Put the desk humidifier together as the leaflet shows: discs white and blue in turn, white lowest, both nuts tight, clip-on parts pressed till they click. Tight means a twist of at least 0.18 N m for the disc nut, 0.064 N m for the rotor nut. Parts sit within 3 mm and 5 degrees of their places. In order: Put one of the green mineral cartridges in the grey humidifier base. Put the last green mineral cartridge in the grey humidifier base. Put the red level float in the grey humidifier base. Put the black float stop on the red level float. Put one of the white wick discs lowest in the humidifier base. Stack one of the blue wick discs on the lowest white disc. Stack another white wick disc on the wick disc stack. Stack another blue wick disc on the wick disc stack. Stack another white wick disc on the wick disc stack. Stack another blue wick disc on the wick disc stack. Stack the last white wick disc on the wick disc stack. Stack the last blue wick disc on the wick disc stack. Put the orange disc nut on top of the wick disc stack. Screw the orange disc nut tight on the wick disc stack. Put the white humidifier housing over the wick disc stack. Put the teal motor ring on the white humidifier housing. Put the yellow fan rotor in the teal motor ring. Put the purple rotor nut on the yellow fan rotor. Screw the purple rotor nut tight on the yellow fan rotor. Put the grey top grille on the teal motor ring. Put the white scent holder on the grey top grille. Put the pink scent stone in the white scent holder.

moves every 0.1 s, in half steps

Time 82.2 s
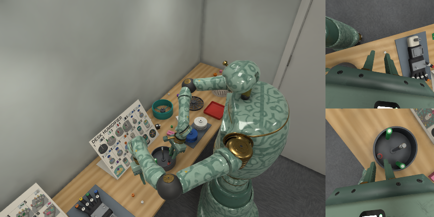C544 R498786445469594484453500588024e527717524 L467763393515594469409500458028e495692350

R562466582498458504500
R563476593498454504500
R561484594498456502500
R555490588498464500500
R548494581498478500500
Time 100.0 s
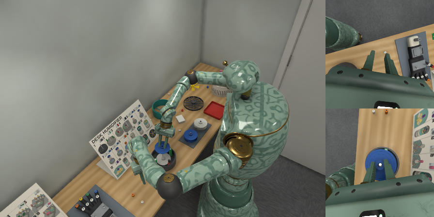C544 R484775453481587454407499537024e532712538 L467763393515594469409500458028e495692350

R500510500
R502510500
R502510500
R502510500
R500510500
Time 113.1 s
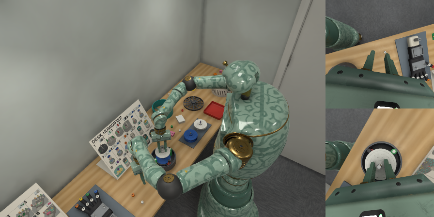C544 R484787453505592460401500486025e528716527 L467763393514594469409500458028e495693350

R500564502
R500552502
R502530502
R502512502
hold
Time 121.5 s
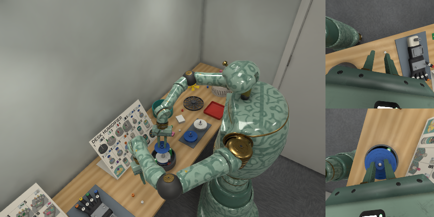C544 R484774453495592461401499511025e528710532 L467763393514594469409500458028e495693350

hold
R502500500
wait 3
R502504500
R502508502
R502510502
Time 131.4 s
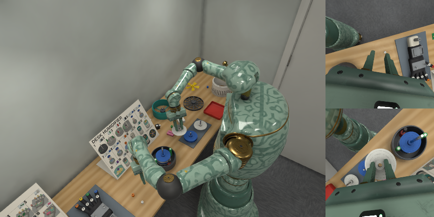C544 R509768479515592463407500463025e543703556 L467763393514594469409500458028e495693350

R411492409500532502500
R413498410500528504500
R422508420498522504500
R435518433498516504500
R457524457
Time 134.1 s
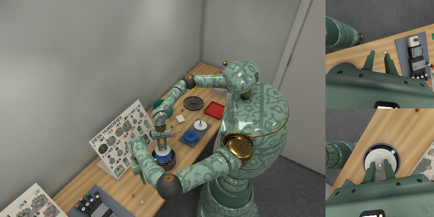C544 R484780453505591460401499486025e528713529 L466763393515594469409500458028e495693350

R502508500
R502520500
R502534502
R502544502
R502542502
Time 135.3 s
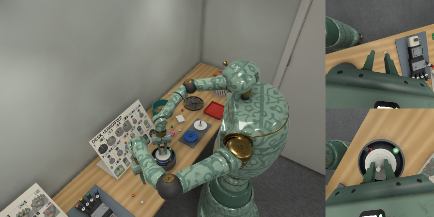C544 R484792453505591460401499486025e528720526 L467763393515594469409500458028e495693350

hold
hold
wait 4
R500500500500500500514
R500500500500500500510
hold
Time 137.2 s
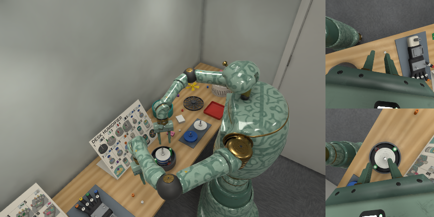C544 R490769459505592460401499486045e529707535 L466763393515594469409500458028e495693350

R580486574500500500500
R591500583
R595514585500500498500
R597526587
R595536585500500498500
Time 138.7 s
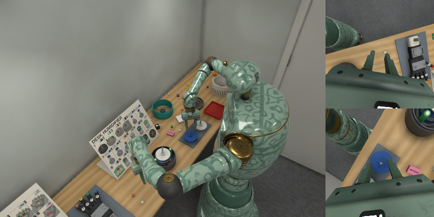C544 R531787496505592460401499487045e568712573 L467763393514594469409500458028e495693350

hold
hold
R500512500
R500528500
R500546500
R500554500
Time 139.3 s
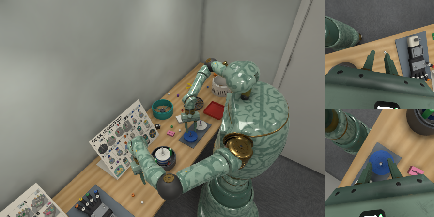C544 R530793496505592460401500487045e567715571 L467763393514594469409500458028e495693350

R502552500
R502540500
R500524500
R500510500
hold
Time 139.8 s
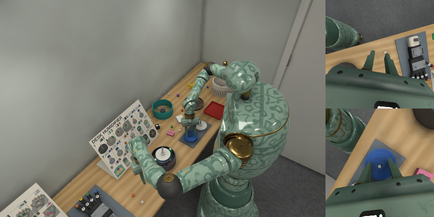C544 R530802495505592460401500487045e566720570 L467763393514594469409500458028e495693350

hold
R500500500500500500460
R500500500500500500460
R500502500500500500473
hold
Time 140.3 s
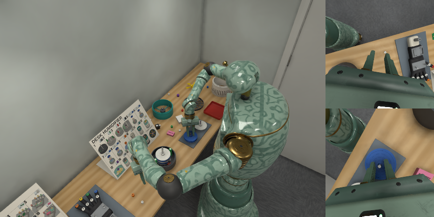C544 R530802496505592460401500487025e566720570 L467763393514594469409500458028e495693350

hold
hold
R502482500
R500460500
R500436500
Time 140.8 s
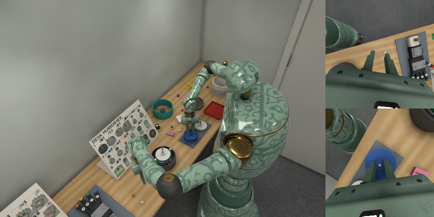C544 R530796496505592460401499487025e566718571 L467763393515594469409500458028e495693350

R496424496
R478418478500504500500e480460498
R457420459500508500500e455464483
R433428437500512500500e431474465
R416438422498514500500e418482448
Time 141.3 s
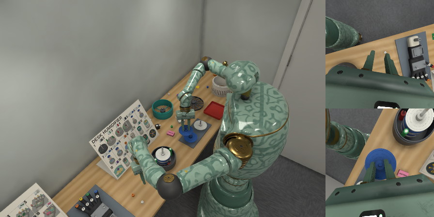C544 R519776486502592461400500494025e558709568 L467762393514594469409500458028e495693350

R409446417498516500500
R407456413498518502500
R405466411500516502500
R403478411500516502500
R409494417498514502500
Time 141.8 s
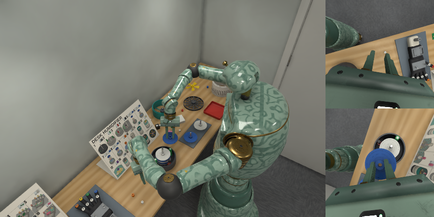C544 R494767462497592460400501508025e536706547 L467763393514594469409500458028e495693350

R422510428498510504500
R448524454500506504500
R472532476
R489528493
R498516500
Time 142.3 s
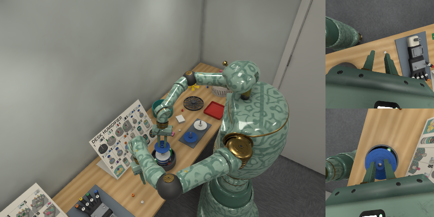C544 R484773453495592460401499512025e529710533 L467763393514594469409500458028e495693350

R500508502
hold
hold
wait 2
R502502500
R502506498
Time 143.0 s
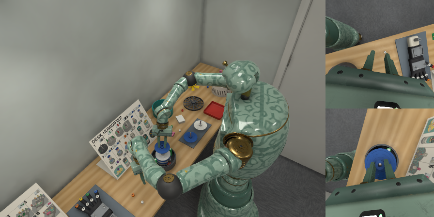C544 R484774454495592461401499512025e529711533 L467763393515594469409500458028e495693350

R502510498
R500510500
R500510500
R502510500
R502510500
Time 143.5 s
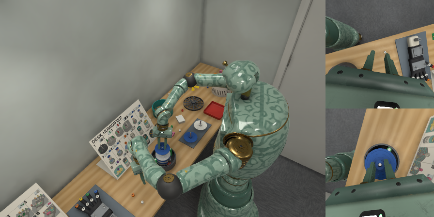C544 R484777453495592460401499512025e529713532 L467763393515594469409500458028e495693350

R500508502
R500510500
R502510500
R502508500
hold
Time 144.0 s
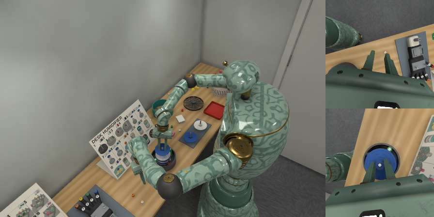C544 R484780453495592460401499512025e529714532 L467763393514594469409500458028e495693350

hold
hold
hold
R502512500
R500528500
R500538500
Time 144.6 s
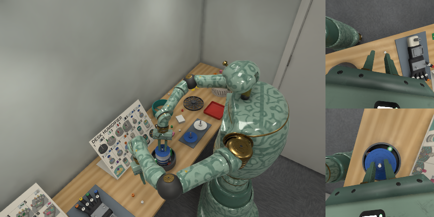C544 R484783453495592460401499512025e529716531 L467763393514594469409500458028e495693350

R500536502
R502524502
R502510500
hold
hold
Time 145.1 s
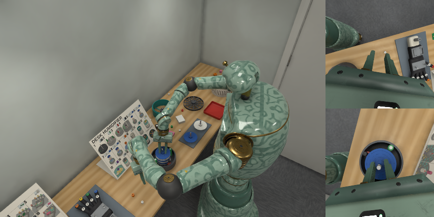C544 R484788453494592460401499512025e530719530 L467762393514594469409500458028e495693350

hold
R500502502500500500515
R500502502500500500510
R502500500
hold
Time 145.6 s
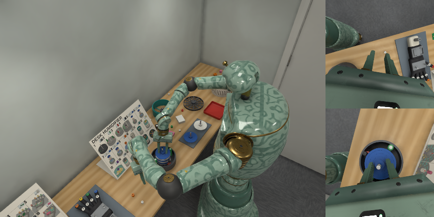C544 R484788453494592460401499512035e530719530 L467763393515594469409500458028e495693350

R502490500
R500474500
R500452500
R500432500
R504428504500498500500
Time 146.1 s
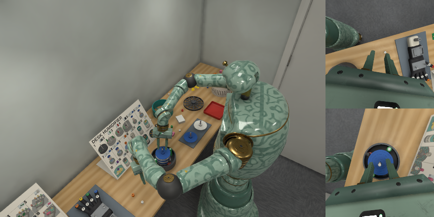C544 R484777454494592460401499512035e529714532 L467763393515594469409500458028e495693350

R513438511500494498500
R532454532500488498510
R557466558500480500500
R576480576500470500500
R587490588500462498500
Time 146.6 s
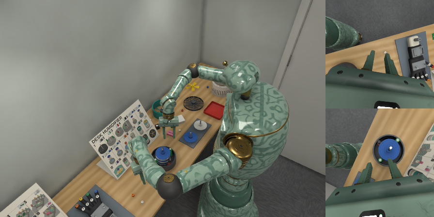C544 R497767467501592460400498493045e535706546 L467763393515594469409500458028e495693350

R591500591500456498500
R593506593502452498500
R595512595502450496500
R596516597502450496500
R594520597502450498500
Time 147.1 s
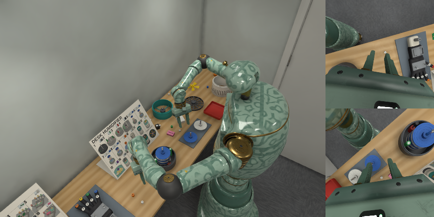C544 R519769490516592464410499456045e553702565 L467763393515594469409500458028e495693350

R594524597502450498500
R593530595502454496500
R589534593502460496500
R581538584502466498500
R572544573502474498500
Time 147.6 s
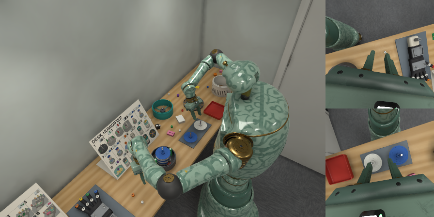C544 R543777514529592473434499425045e575701576 L467763393515594469409500458028e495693350

R552544552502484498500
R532542532
R515532515
R504518506
R502510502
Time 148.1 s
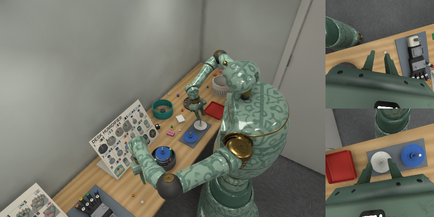C544 R550787522531592475439499421045e581704578 L467763393515594469409500458028e495693350

R500504500500498500500
R500502500
hold
hold
hold
R502516500
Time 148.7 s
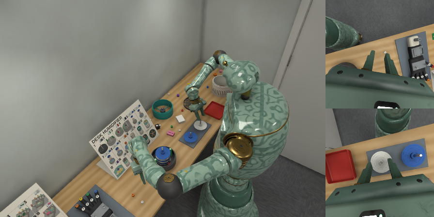C544 R550787522532592475439499420045e581704578 L467762393514594469409500458028e495693350

R502536500
R502556502
R500564502
R502560502
R502550502
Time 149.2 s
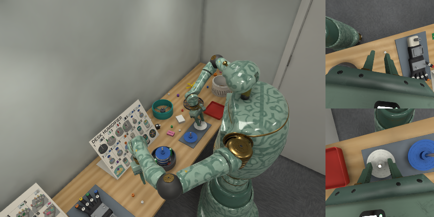C544 R550803522532591475439500421045e577711576 L467763393514594469409500458028e495693350

R500530500
R500512500
hold
hold
R500498500500500500460
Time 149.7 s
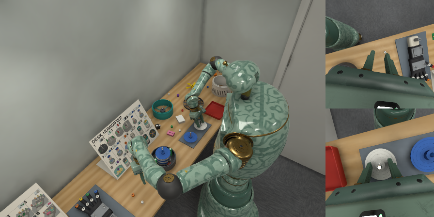C544 R550805522532591475439499421044e576713576 L467763393514594469409500458028e495693350

R500500500500500500460
R500500500500500500470
hold
hold
R502500500
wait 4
R502482500
R502460500
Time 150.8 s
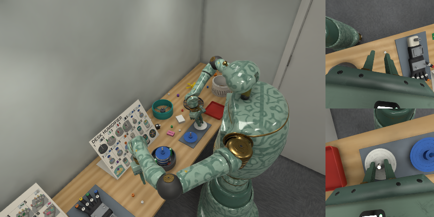C544 R550804522532591475439499421025e576712576 L467763393515594469409500458028e495693350

R500438500
R500424498e517460511
R493424492500504500500e511462507
R483434481500506500500
R461440459500512500500
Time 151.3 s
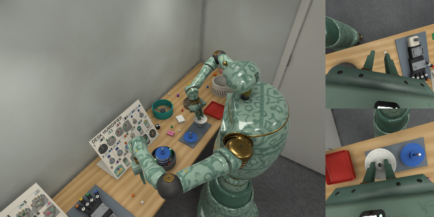C544 R549786520530592475437499422025e580704578 L467762393514594469409500458028e495693350

R439442434500520500500
R424450420498526500500
R417456410498530500500
R413462406498534502500
R413468406498536502500
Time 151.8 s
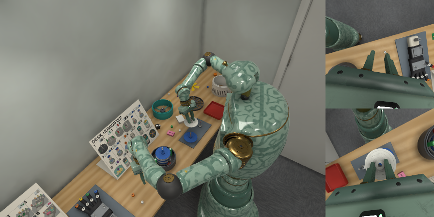C544 R529773500524592469421500439025e560703570 L467763393514594469409500458028e495693350

R410472405498536502500e424502448
R408476405498536502500e425502440
R407480405498536502500e429504433
R408484405498536502500
R409490407498532504500
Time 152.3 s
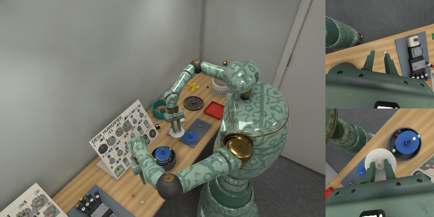C544 R507768477515592463407501464025e540704552 L467763393514594469409500458028e495693350

R409496407498530504500
R417508416500524502500
R430518429500516504500
R452526453500510504500
R474528476
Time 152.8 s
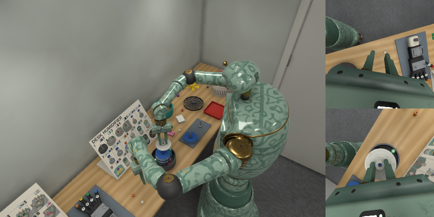C544 R485770454506592461401500485025e528707531 L466763393514594469409500458028e495693350

R489524493
R498514498
R500508500
hold
hold
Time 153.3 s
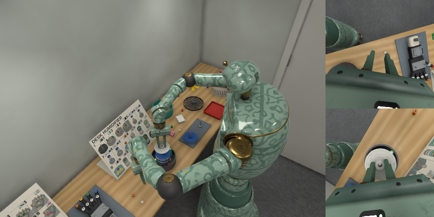C544 R484774453505592461401499486025e527710529 L467763393514594469409500458028e495693350

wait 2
R502502502
R502506502
R504510500
R502510500
R502510500
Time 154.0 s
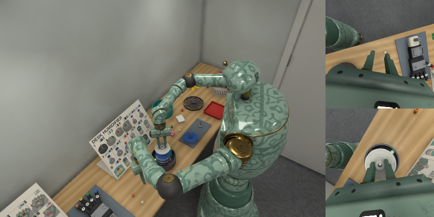C544 R484776453505592461401499486025e527711529 L467763393515594469409500458028e495693350

R500510500
R500510500
R500510500
R502510500
R502510500
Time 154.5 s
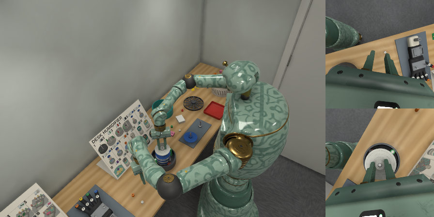C544 R484779453505592460401499486025e527713528 L467763393514594469409500458028e495693350

R502508500
hold
hold
hold
R500506500
R500516500
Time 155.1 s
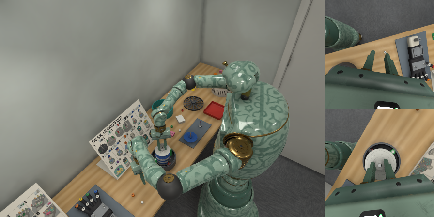C544 R484781453505592461401499486025e527714528 L467763393514594469409500458028e495693350

R500522500
R500522500
R502514500
R502506500
hold
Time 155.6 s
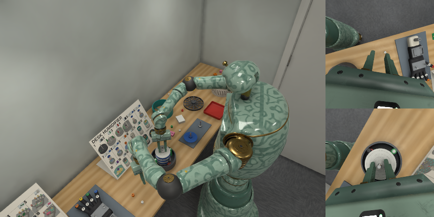C544 R484785453505592460401499486025e528716527 L467763393514594469409500458028e495693350

hold
R500502500500500500514
R500502500500500500510
hold
hold
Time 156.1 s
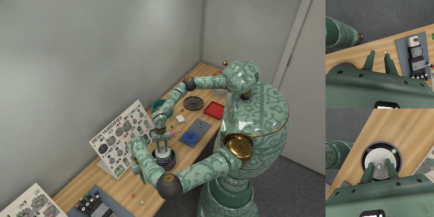C544 R484785453505592460401499486035e528716527 L467763393514594469409500458028e495693350

R502490500
R502472500
R500448500
R502432502
R515434513
